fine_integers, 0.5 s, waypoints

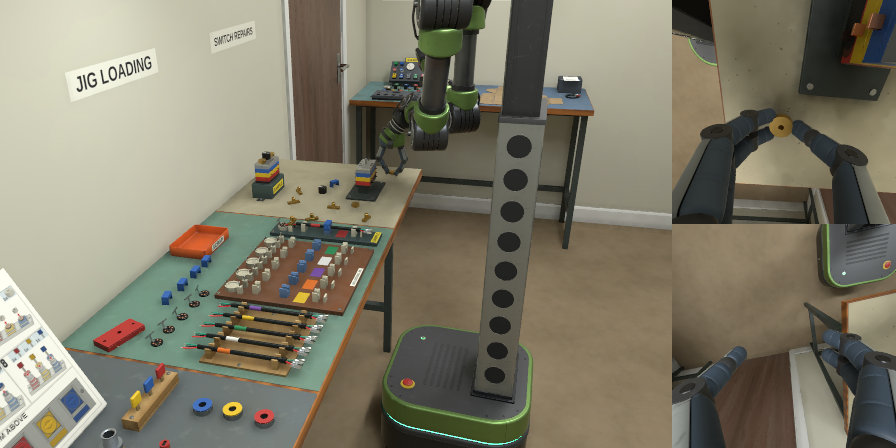R 230 -548 176, 0 0 -100, 9 100 0, 83, tips 0 -51 145, 12 50 147, -12 50 147. L 304 -238 42, 0 0 -100, 100 4 0, 16, tips 0 16 145, 12 -17 147, -12 -17 147. Base. Camera -149 1706 743, 29 -86 -41, -95 -31 -2
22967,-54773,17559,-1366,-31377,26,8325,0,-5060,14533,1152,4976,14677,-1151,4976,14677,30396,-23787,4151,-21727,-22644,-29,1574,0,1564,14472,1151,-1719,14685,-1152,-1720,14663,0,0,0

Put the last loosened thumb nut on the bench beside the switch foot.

22957,-54805,17544,-1367,-31372,34,8330,0,-5034,14500,1151,5012,14631,-1152,5012,14631,30272,-23909,1841,-21766,-22667,24,98,0,889,14236,1152,-1027,14468,-1151,-1021,14457,5,11,2
